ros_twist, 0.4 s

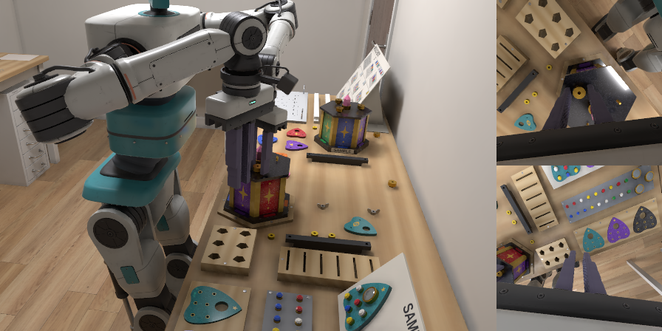R 349 -389 287, 0 0 -100, -48 -88 0, 16. L 344 -81 155, -1 0 -100, -84 54 1, 34. Base. Camera 471 -1092 683, -13 88 -46, 99 17 4

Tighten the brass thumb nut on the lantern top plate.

right_twist: {linear: {x: 0.000, y: 0.000, z: 0.000}, angular: {x: 0.00, y: 0.00, z: 0.00}}
right_gripper: {position: 0.016}
left_twist: {linear: {x: 0.000, y: 0.000, z: 0.000}, angular: {x: 0.00, y: 0.00, z: 0.39}}
left_gripper: {position: 0.014}
cmd_vel: {linear: {x: 0.000, y: 0.000}, angular: {z: 0.000}}
